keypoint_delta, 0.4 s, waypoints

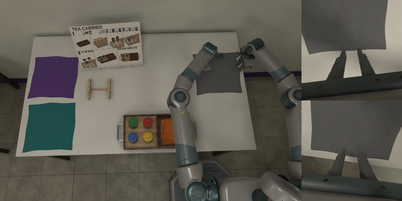R 570 1349 678, 0 100 0, -3 0 100, 35. L 315 1342 646, 0 100 -1, 12 -1 -99, 34. Base. Camera 1417, 0 95 32, 100 0 0

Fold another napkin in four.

R500556500 L515562519495500503503499503 B500500500
